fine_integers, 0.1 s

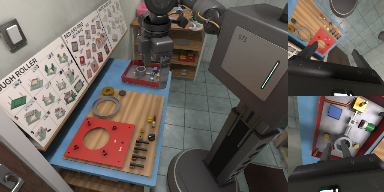R 259 -693 112, 0 -1 -100, 3 100 0, 30. L 454 -48 487, 0 0 -100, 0 100 0, 110. Base. Camera 621 331 779, -24 -69 -69, -94 33 0
25860,-69338,11246,507,31361,-79,3027,45439,-4782,48677,6,-31409,-27,11000,0,0,0

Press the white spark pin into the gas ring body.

26917,-64853,11659,-1155,31355,-82,2627,45465,-4758,48676,6,-31410,-11,11000,-5,-5,2
